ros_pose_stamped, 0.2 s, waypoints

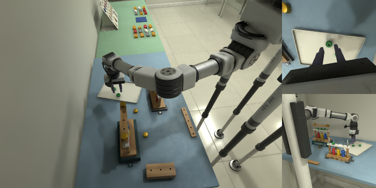R 798 -156 855, -1 -1 -100, 100 0 -1, 34. Base. Camera 706 490 1521, -5 -66 -75, -99 12 -4
pose: {position: {x: 0.7984, y: -0.1558, z: 0.8546}, orientation: {x: 0.706, y: 0.708, z: -0.007, w: 0.003}}
gripper: {position: 0.0335}
base: {forward: 0.0000, left: 0.0000, turn_left: 0.000}

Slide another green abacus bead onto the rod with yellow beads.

pose: {position: {x: 0.7984, y: -0.1559, z: 0.8538}, orientation: {x: 0.706, y: 0.708, z: -0.005, w: 0.005}}
